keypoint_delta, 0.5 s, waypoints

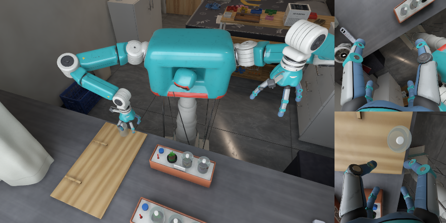R -240 837 679, 0 100 0, 89 -1 46, 78, tips 0 -46 123, 45 0 123, 0 45 123, -45 0 123. L 345 465 483, 0 100 0, -99 0 12, 126, tips 0 73 123, 73 0 123, 0 -73 123, -73 0 123. Base. Camera 967, -3 73 68, 100 4 0

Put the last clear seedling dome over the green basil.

R437515542496500499504500503t500500500i500500500m500501500r500500500 L500500500500500500500500500 B500500500
